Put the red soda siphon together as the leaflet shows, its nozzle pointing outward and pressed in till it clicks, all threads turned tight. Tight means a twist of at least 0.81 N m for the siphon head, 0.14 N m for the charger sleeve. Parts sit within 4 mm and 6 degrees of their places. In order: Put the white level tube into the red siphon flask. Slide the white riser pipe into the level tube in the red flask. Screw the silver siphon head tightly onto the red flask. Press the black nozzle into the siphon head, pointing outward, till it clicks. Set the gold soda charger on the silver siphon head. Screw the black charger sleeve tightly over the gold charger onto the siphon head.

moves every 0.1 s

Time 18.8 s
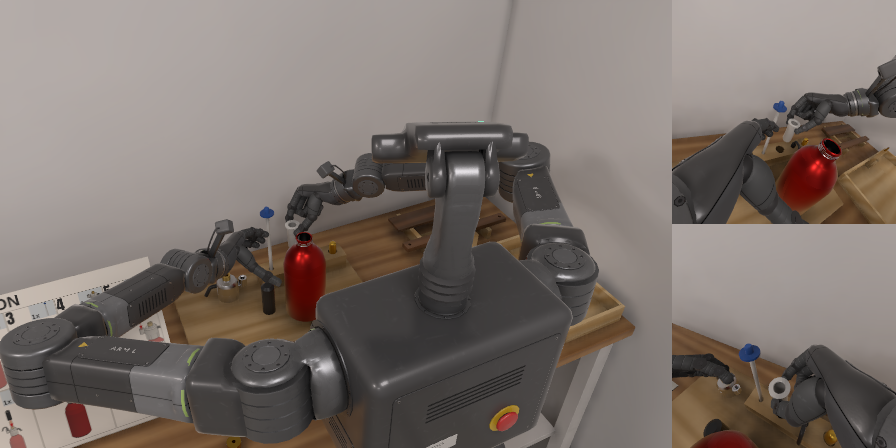C538 R478708518451581469446499584010t515528624i516562625m507544567r490540559l479540554e591658495 L469707487580556523527500404096t515526615i521380615m504380617r487379613l472383592e403665383

R503444488500508499500m500500497r500501498l500501498
R504442486500509500500
R505441483500510500500m500501498r500501499l500501499e508468496
R507446476500510500500 Le500497502
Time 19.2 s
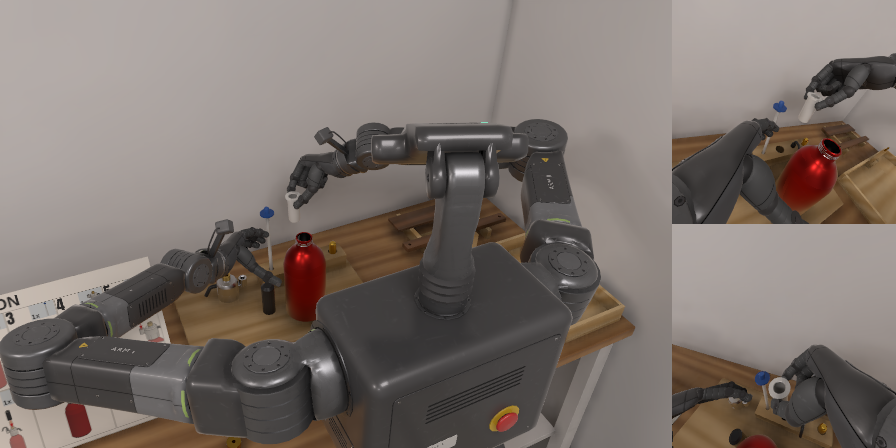C538 R480684513447582476458499591010t515528624i516562625m507545564r491541557l479541552e594646494 L469707487580556522527500404096t515526615i521380615m504380617r487379613l472383592e403665383

R509453467500511500500m500501498r499501499l500501499
R511469459500510500500
R512489454499509500500
R510505460499507500500r500502499
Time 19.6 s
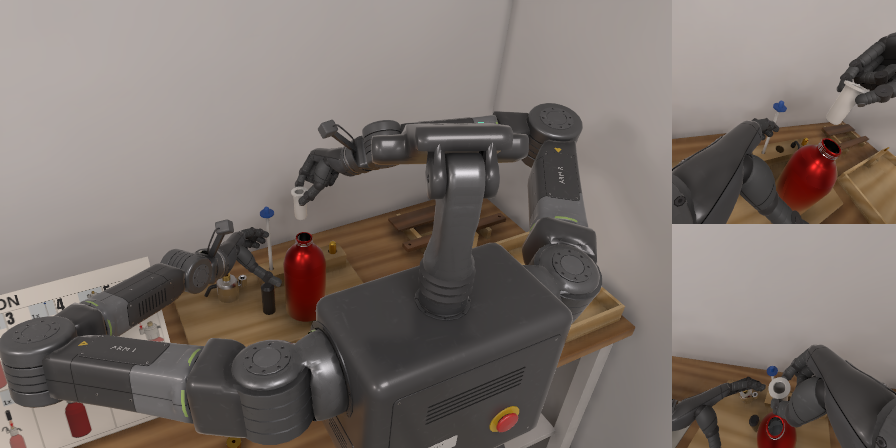C538 R484674496444581483471499596011t515528624i516562625m507545562r490541557l478542551e597637492 L469707487580556523527500404096t515526615i521380615m504380617r487379613l472383592e403664384

R507515474499504501500
R504516487500502500500
R502509495
hold
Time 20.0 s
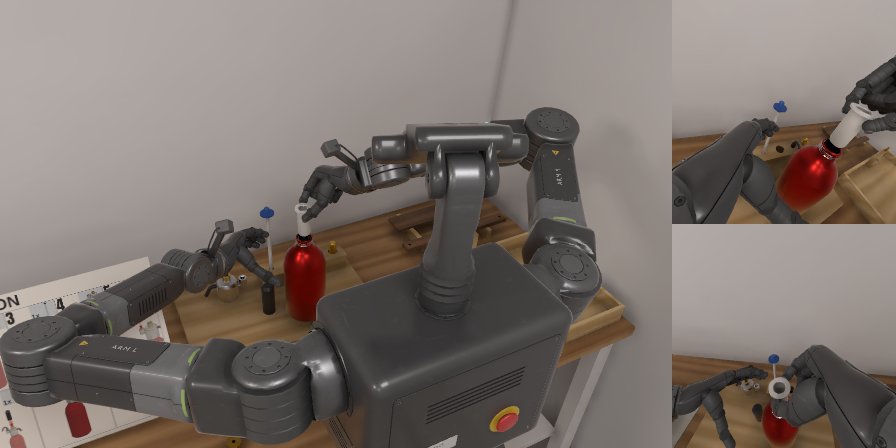C538 R486679492444581485474499597011t515528624i516562625m507545562r490543556l478542551e597640492 L469707487580556522527500404096t515526615i521380615m504380617r487379613l472383592e403664384

hold
R501499498
R501500499
R501507499500500501500
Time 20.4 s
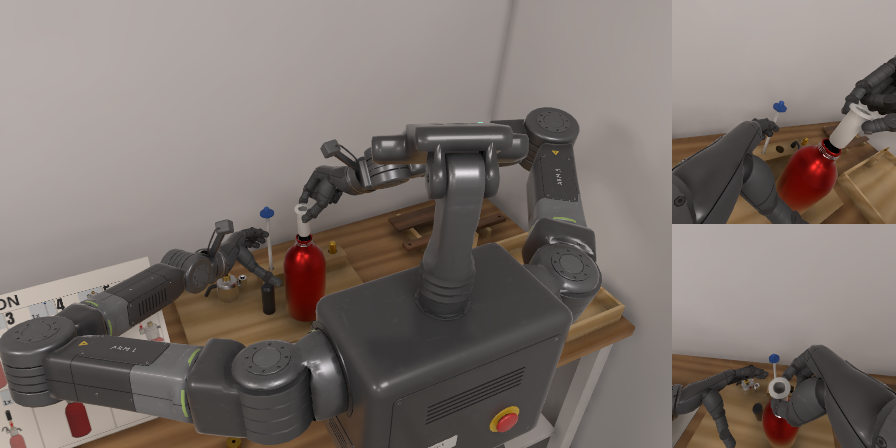C538 R486680492444581485474499596011t515528624i516562625m507545562r490543556l478542551e597640492 L469707487580556523527500404096t515526615i521380615m504380617r487379613l472383592e403664384

R501515499
R502522498500500501500t502511498e502512502
R501524499e500512502
R501523499e499513502
